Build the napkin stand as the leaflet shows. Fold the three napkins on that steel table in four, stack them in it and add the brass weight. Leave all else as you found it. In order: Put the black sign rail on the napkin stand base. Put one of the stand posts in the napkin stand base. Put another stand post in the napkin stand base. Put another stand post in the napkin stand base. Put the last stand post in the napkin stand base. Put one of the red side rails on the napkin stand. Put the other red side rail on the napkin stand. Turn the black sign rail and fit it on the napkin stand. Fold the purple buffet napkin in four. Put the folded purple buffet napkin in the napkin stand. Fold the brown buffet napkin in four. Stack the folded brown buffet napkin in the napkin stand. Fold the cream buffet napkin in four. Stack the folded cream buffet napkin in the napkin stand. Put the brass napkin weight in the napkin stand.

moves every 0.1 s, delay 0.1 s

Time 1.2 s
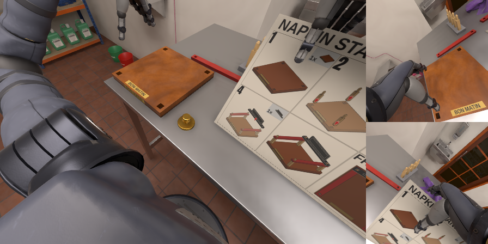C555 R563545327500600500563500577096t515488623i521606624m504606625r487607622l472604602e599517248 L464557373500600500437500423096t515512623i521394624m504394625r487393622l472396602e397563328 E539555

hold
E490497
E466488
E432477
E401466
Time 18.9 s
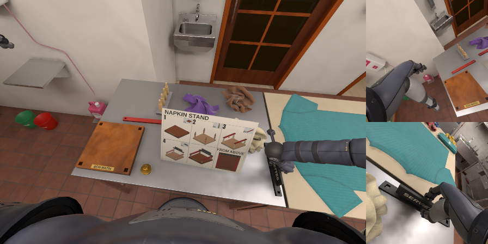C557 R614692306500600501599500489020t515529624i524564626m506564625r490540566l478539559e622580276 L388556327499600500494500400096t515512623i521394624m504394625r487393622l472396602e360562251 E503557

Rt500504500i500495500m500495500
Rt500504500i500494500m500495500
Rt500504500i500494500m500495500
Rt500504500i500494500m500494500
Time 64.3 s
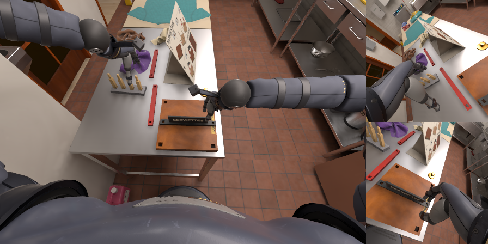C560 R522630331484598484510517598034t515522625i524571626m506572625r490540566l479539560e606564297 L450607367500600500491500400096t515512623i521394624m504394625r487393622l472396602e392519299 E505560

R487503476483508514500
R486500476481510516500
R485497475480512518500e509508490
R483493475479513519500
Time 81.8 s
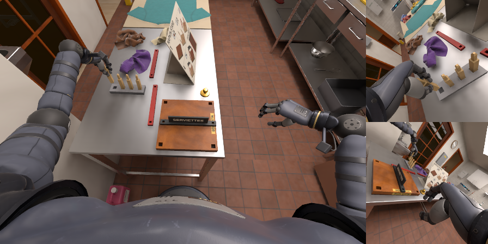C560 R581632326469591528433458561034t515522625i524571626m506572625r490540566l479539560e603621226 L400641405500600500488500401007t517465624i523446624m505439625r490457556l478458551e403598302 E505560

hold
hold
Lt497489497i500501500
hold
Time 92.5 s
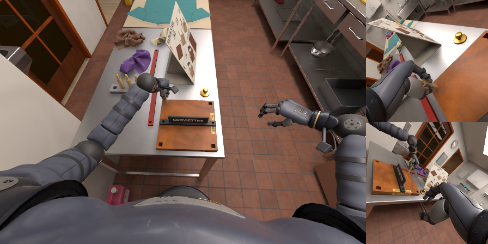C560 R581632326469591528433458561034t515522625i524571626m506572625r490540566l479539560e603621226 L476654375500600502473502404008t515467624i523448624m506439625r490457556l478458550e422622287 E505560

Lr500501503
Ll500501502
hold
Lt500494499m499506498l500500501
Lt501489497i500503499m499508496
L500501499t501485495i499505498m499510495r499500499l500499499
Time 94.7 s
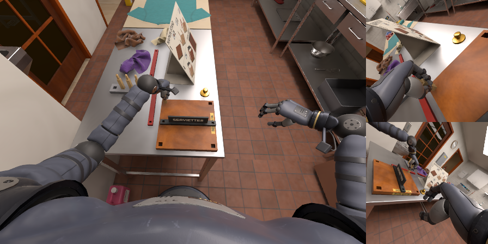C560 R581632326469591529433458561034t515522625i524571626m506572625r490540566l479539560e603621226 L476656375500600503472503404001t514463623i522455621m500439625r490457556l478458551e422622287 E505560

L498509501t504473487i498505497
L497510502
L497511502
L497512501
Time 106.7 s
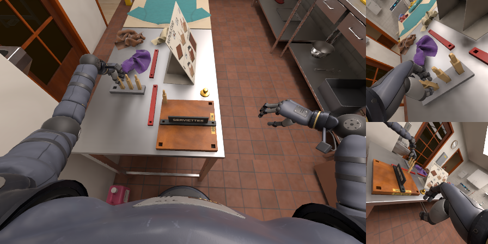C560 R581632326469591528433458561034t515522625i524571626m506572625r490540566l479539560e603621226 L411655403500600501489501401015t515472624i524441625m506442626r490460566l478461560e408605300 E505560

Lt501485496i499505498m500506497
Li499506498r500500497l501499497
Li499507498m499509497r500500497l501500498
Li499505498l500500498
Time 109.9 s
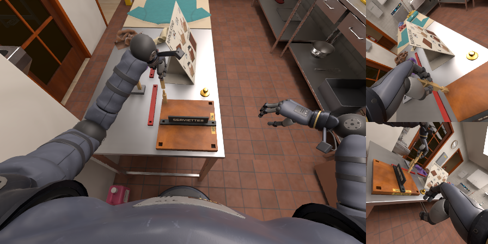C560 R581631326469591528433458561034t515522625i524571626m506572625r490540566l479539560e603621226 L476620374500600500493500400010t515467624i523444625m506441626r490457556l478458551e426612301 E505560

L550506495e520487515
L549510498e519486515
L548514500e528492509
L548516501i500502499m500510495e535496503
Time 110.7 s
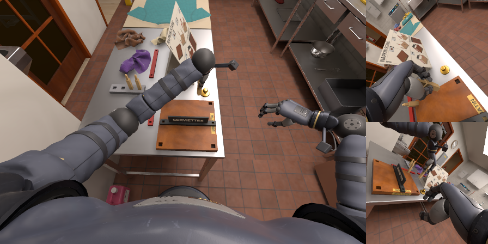C560 R581632326469591528433458561034t515522625i524571626m506572625r490540566l479539560e603621226 L521630372500600499496499400010t515467624i524444624m507441625r490457556l478458551e453605308 E505560

L531519502e518482508
L517520501e509490504
L506520500e502495503
L501519500e498496503
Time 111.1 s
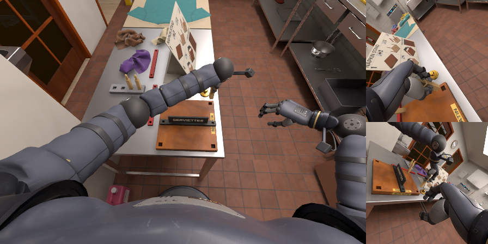C560 R581632326469591528433458561034t515522625i524571626m506572625r490540566l479539560e603621226 L535638372500600500496500400010t515467624i524444624m507441625r490457556l478458551e461598311 E505560

L499516500e497498502
L499511500e498499501
L499506500i499501500e499499501
hold
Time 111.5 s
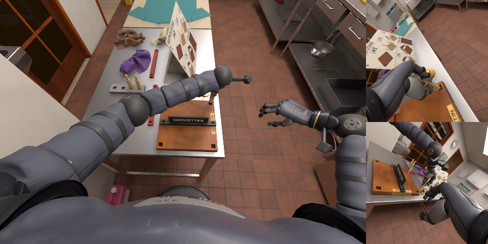C560 R581632326469591528433458561034t515522625i524571626m506572625r490540566l479539560e603621226 L536645372500600500496500400010t515467624i524444624m507441625r490457556l478458551e461597312 E505560

hold
hold
hold
L500501500501502500500
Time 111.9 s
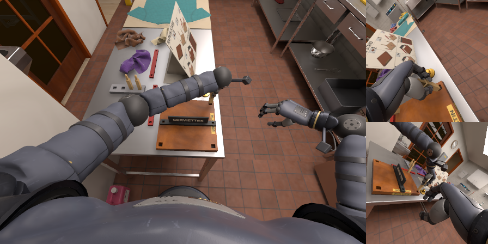C560 R581632326469591528433458561034t515522625i524571626m506572625r490540566l479539560e603621226 L536646372500600500496500400010t515467624i523444625m507441625r490457556l478458551e461597312 E505560

L501501500501505500500e495496504
L501502500501508500500e492492507
L500503501501510501500e490490508
L500504502501511501500e490489508
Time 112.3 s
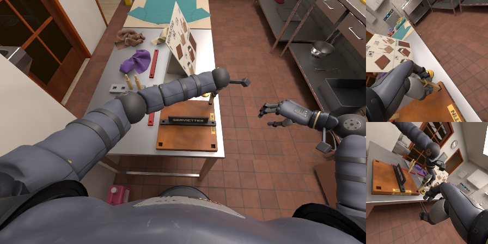C560 R581632326469591528433458561034t515522625i524571626m506572625r490540566l479539560e603621226 L536647372500600501487501401010t515467624i523444625m507441625r490457556l478458551e459595314 E505560

L501503501501511500500
L500502501500507500500
L500502500
L500503500
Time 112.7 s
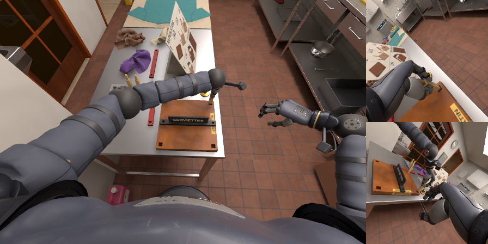C560 R581632326469591528433458561034t515522625i524571626m506572625r490540566l479539560e603621226 L536648373499600502475502403010t515467624i523444625m507441625r490457556l478458551e456592316 E505560

L500504499t499488497m499511495
L500505499
L500506500e501498501
L500507500e501495502
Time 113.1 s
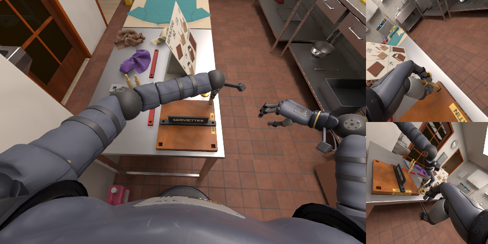C560 R581632326469591528433458561034t515522625i524571626m506572625r490540566l479539560e603621226 L536650373499600502475502403010t515467624i523444625m506441625r490457556l478458551e456593316 E505560

L500507500e501496502
L500506500e501499500
L500506500e501501499
L499507500
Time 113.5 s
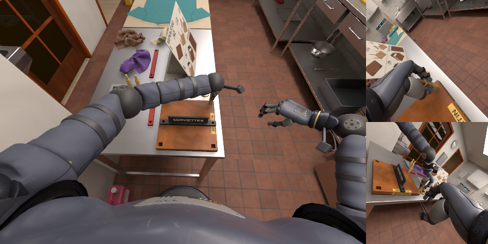C560 R581632326469591528433458561034t515522625i524571626m506572625r490540566l479539560e603621226 L536653373499600502475501403010t515467624i523444625m506441625r490457556l478458551e457592316 E505560

L499507500
L500505501
L499505501
hold
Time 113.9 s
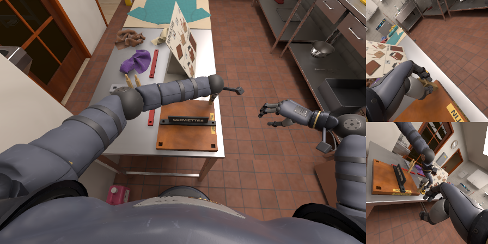C560 R581632326469591529433458561034t515522625i524571626m506572625r490540566l479539560e603621226 L537655373499600502475502403010t515467624i523444625m506441625r490457556l478458551e457592316 E505560

L499505501
Li501500500m499511494
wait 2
L499502500t499494498i499500500m500505498
L499501500t499500500i499500500m500500501
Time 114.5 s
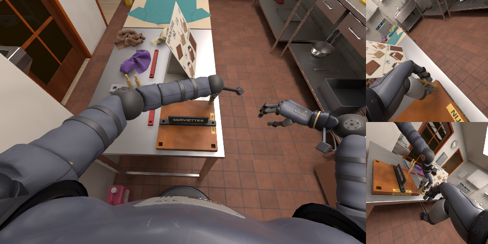C560 R581632326469591529433458561034t515522625i524571626m506572625r490540566l479539560e603621226 L537655373499600502475502403010t515468624i524444625m506441624r490457556l478458551e458593316 E505560

L499500501t500501500i500499500m500499500
Lt500502500i500497500m500497500
Lt500503500i500495500m500496500
Lt500508500i501489500m500491500r500501502l500501501
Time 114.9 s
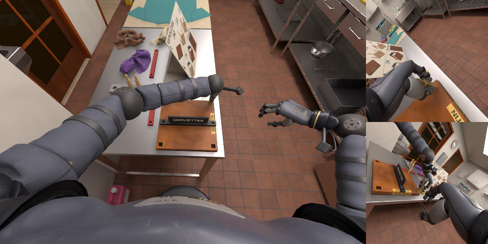C560 R581632326469591528433458561034t515522625i524571626m506572625r490540566l479539560e603621226 L536655373499600502475501403015t515470624i524442625m506439625r490457556l478458551e457592316 E505560

Lt500509500i500487500m500489500r500500504l501503503
Li500490501r500501504l501502505
Lt500503500r500502506
Lr500502505l500500502
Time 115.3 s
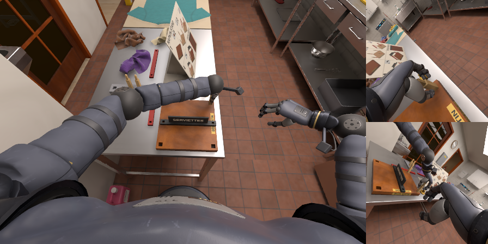C560 R581632326469591528433458561034t515522625i524571626m506572625r490540566l479539560e603621226 L536655373499600502475502403035t515479624i524429625m506428625r490458560l479461555e457593316 E505560

Li500499500r500500503l500500502
Lr500500502
Lr500500502l501500502
hold
Ll500500502
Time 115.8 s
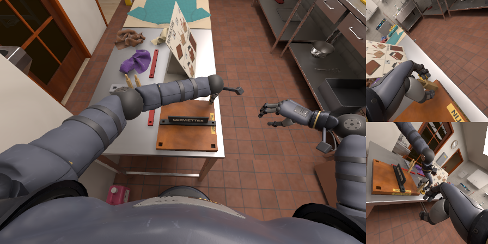C560 R581632326469591528433458561034t515522625i524571626m506572625r490540566l479539560e603621226 L536655373499600502475502403037t515479624i524427625m506427625r490459565l479461558e457593316 E505560

Lt500501500i500499500m500499500
L500495500l500500501
L500487500
L499478500
L499472500
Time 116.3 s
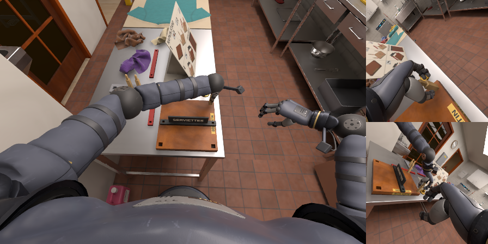C560 R581632326469591528433458561034t515522625i524571626m506572625r490540566l479539560e603621226 L536654373499600502475502403038t515480624i524426626m506426625r490459566l478461559e457592316 E505560

L500469499
L500467500
L493469499e489485508
L483472499500499500500e480486508
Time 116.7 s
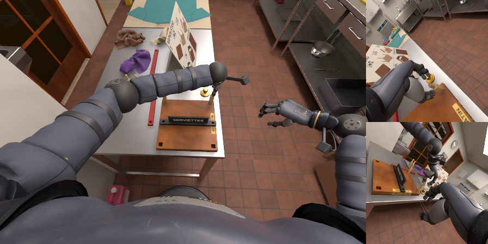C560 R581632326469591528433458561034t515522625i524571626m506572625r490540566l479539560e603621226 L536640373499600502475502403039t515480624i524426626m506426625r490459566l478461559e454587319 E505560

L470482498500498500500e469493505
L458491497499497500500e460499502
L452497497499497500500e455502498
L451498497499497500500e456501496
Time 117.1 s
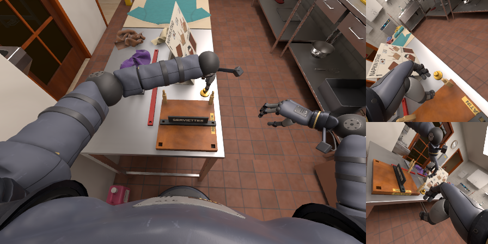C560 R581632326469591528433458561034t515522625i524571626m506572625r490540566l479539560e603621226 L524631372499600502477502403039t515480624i524426626m506426625r490459566l478461559e441583321 E505560

L452498497499497500500e455500493
L452498497499497500500e456499491
L452498497499497500500e457497489
L452498497499497500500e459496487
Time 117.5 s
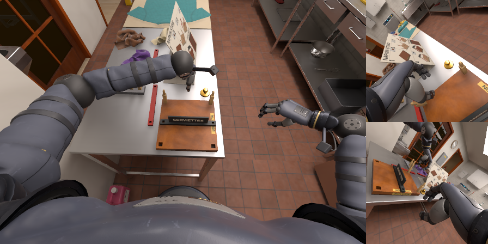C560 R581632326469591528433458561034t515522625i524571626m506572625r490540566l479539560e603621226 L506630371500600501481501402039t515480624i524426626m506426625r490459566l478461559e422584319 E505560

L452498500499497500500e461496485
L453499505499497500500e464495484
L454500512e469494485
L456501519500499500500e474493487
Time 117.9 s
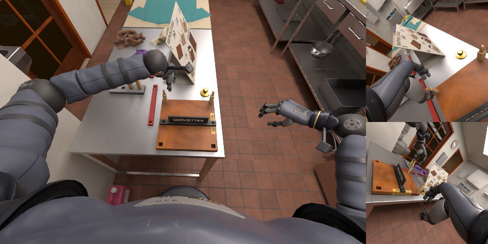C560 R581631326469591528433458561034t515522625i524571626m506572625r490540566l479539560e603621226 L485629371500600500486500401039t515480624i524426626m506426625r490459566l478461559e405582312 E505560

L457502523e478493488
L458502523e481493489
L457502522
L457501523
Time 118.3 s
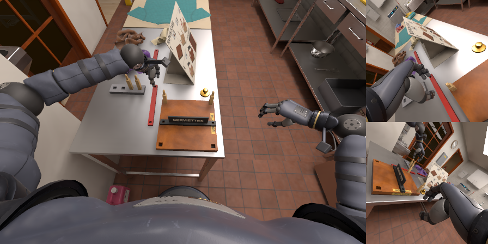C560 R581632326469591528433458561034t515522625i524571626m506572625r490540566l479539560e603621226 L463630380500600500487500401039t515480624i524426626m506426625r490459566l478461559e395579307 E505560

L457501523
L458502523500499500500
L458502523
L458502522
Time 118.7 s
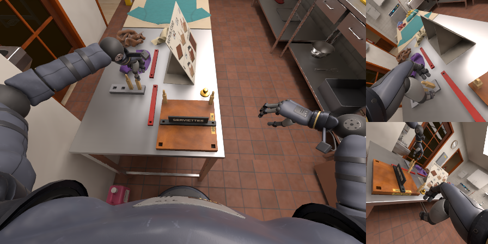C560 R581632326469591528433458561034t515522625i524571626m506572625r490540566l479539560e603621226 L445631390500600500488500401039t515480624i524426626m506426625r490459566l478461559e390577304 E505560

L459504521e497495499
L461507520501499500500
L473514514
L488521507
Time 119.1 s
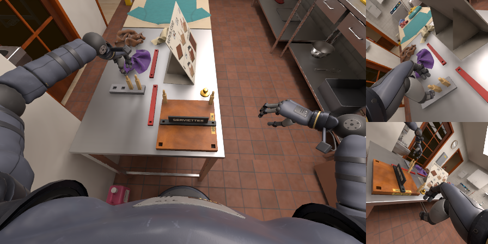C560 R581632326469591528433458561034t515522625i524571626m506572625r490540566l479539560e603621226 L427633400500600500488500401039t515480624i524426626m506426625r490459566l478461559e389576304 E505560

L497521502
L500516500
L501509499
L500504499
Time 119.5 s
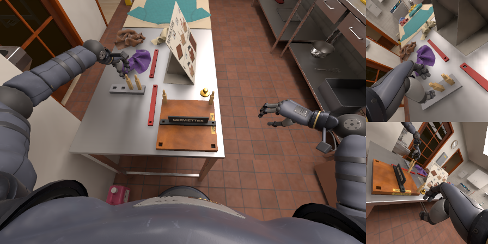C560 R581632326469591528433458561034t515522625i524571626m506572625r490540566l479539560e603621226 L424641402500600500489500401039t515480624i524426626m506426625r490459566l478461559e391579304 E505560

L500500500
hold
hold
hold
L500504500t500498500i500501500
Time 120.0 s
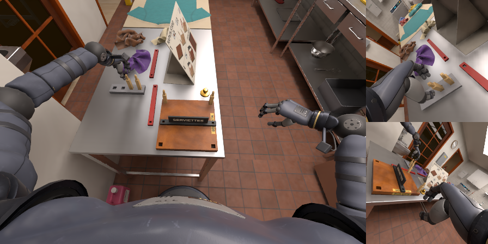C560 R581632326469591528433458561034t515522625i524571626m506572625r490540566l479539560e603621226 L424642402500600500489500401039t515480624i524426626m506426625r490459566l478461559e391580304 E505560

L500509500t500494499i500503499m500502499r500500499l501500499
L500515500t500498500i500502500m500502500r500501500l501500500
L500518500t500496500i500502500
L500520500t500502501i500500501r500500501l500500501
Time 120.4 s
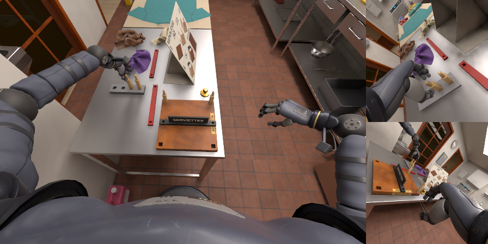C560 R581632326469591528433458561034t515522625i524571626m506572625r490540566l479539560e603621226 L424646402500600500489500401033t515477624i524428625m506428625r490460566l479461559e392581304 E505560

L501519500
L500516500t500502500
L500511500
L500505500i500500499
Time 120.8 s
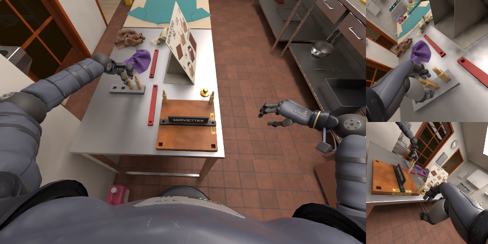C560 R581632326469591528433458561034t515522625i524571626m506572625r490540566l479539560e603621226 L424654402500600500489500401034t515478625i524428626m506428625r490460566l479461560e395585305 E505560

hold
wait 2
Lt500496500i500503500m500503500
Lt500495500i500504500m500504500
Lm500504500
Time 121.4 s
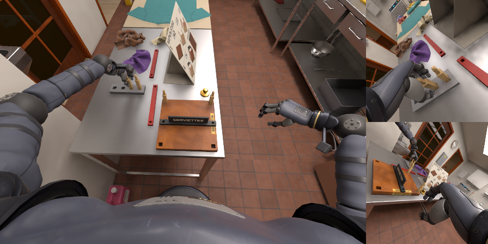C560 R581632326469591528433458561034t515522625i524571626m506572625r490540566l479539560e603621226 L424655402500600500489500401033t515477624i524429625m506429625r490460566l479461560e395585305 E505560

Lt500496500i500504500m500504500
Lt500496500i500504500m500504500
Lt500496500i500504500m500504500
Lt500496500i500504500m500504500
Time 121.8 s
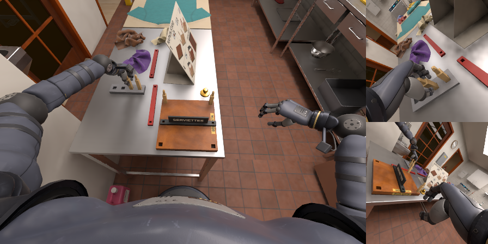C560 R581632326469591528433458561034t515522625i524571626m506572625r490540566l479539560e603621226 L424655402500600500489500401022t515471624i524434625m506434625r490460566l479461560e395585305 E505560

Lt500496500i500504500m500504500
Lt500496500i500504500m500504500
Lt500501500i500504500m500502500
Lt500496499i499501500r500500499
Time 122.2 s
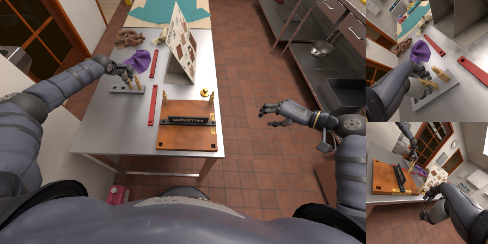C560 R581632326469591528433458561034t515522625i524571626m506572625r490540566l479539560e603621226 L424655402500600500489500401015t515468625i524438625m506438625r490460566l479461560e395585305 E505560

Lt501490497i499502499m500503498r500500497l500500498
Lt501484495i499504498m500505497l501500497
Lm500506497r500500497
Li499505499m500509497r500500497l501499497
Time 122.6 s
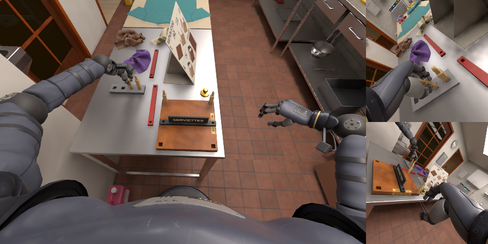C560 R581632326469591528433458561034t515522625i524571626m506572625r490540566l479539560e603621226 L424655402500600500489500401012t516466624i523440625m506438625r490460565l479461559e395585305 E505560

Lt500489497i499504499r500500497
Lr500500497l500500498
Lr500500497l500500498
hold
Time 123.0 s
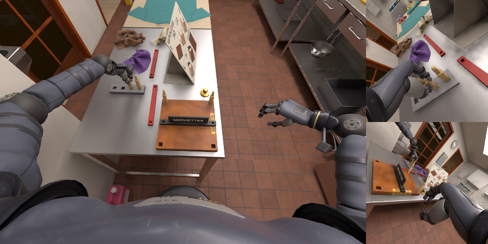C560 R581632326469591528433458561034t515522625i524571626m506572625r490540566l479539560e603621226 L424655402500600500489500401009t516465624i523442625m506438625r490460561l479460555e395585305 E505560

Li500502499r500499497l500499498
hold
hold
L500497500r500499499l500499499
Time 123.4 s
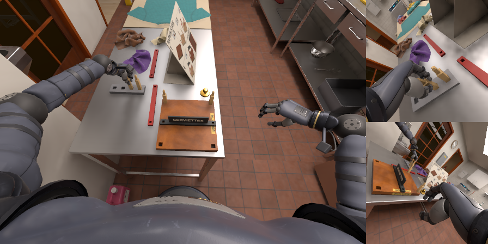C560 R581632326469591528433458561034t515522625i524571626m506572625r490540566l479539560e603621226 L424655402500600500489500401009t516465624i524442624m506438625r490459558l479460553e395585305 E505560

L500493500
L500488500499500500500
L500483500t499489496m499510496r499499499l500499499
L501477500e494487502
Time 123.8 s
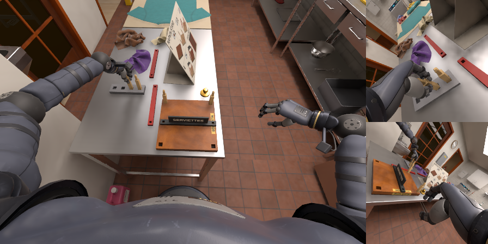C560 R581632326469591528433458561034t515522625i524571626m506572625r490540566l479539560e603621226 L424651402500600499489499401009t516464624i524442624m506438626r490458557l478459552e394584305 E505560

L501473499
L502468494
L506466487
L512473473
